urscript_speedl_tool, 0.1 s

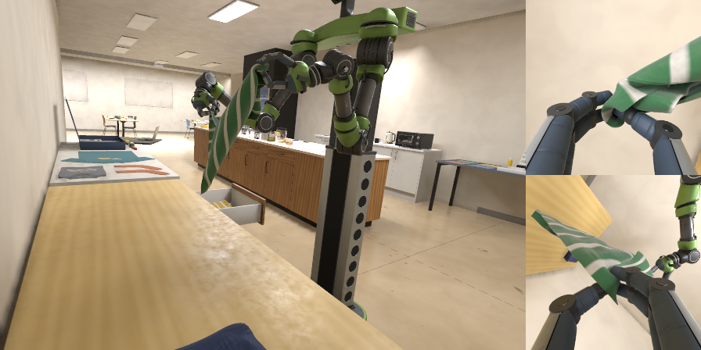R -206 9 1200, 53 37 -76, 74 -65 19, 0, tips 0 -3 142, 12 4 144, -12 5 145. L -12 -133 875, -95 -18 -25, -21 97 10, 0, tips 0 6 141, 12 -9 145, -12 -9 144. Base. Camera 1309, 2 21 98, 100 -7 0

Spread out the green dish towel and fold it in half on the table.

speedl(in_tool([-0.048, 0.053, -0.050, 0.57, -0.03, -0.24]), a=5) # right
rq_move(255) # right
set_thumb([0.000, 0.000, 0.000]) # right
set_index([0.000, 0.000, 0.000]) # right
set_middle([0.000, 0.000, 0.000]) # right
speedl(in_tool([-0.054, 0.111, -0.028, -0.15, 0.02, -0.63]), a=5) # left
rq_move(255) # left
set_thumb([0.000, 0.000, 0.000]) # left
set_index([0.000, 0.000, 0.000]) # left
set_middle([0.000, 0.000, 0.000]) # left
set_base([0.000, 0.000, 0.00])
